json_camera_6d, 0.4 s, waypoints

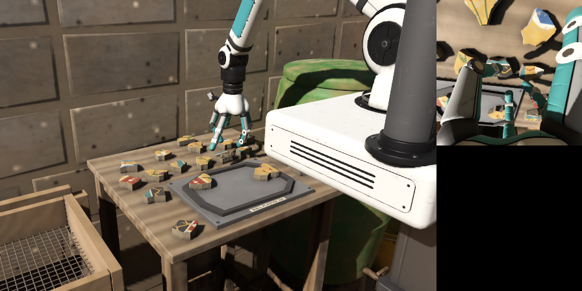R 41 -19 1185, -1 93 37, 98 8 -19, 50, tips 0 -33 147, 112 -36 129, 20 27 147, -20 27 147, -112 -36 130. Base. Camera 488, 1 -93 -37
{"arm": {"position": [0.041, -0.019, 1.185], "rotation": [0.206, -0.357, 0.911, 0.979, 0.083, -0.188], "gripper": 0.050, "thumb": [0.000, -0.033, 0.147], "index": [0.112, -0.036, 0.129], "middle": [0.020, 0.027, 0.147], "ring": [-0.020, 0.027, 0.147], "little": [-0.112, -0.036, 0.130]}, "base": [0.000, 0.000, 0.000]}

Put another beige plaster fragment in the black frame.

{"arm": {"position": [0.096, -0.062, 1.321], "rotation": [0.092, -0.374, 0.923, 0.996, 0.042, -0.082], "gripper": 0.051, "thumb": [0.000, -0.033, 0.147], "index": [0.112, -0.036, 0.130], "middle": [0.020, 0.027, 0.147], "ring": [-0.020, 0.027, 0.147], "little": [-0.113, -0.037, 0.129]}, "base": [0.000, 0.000, 0.000]}
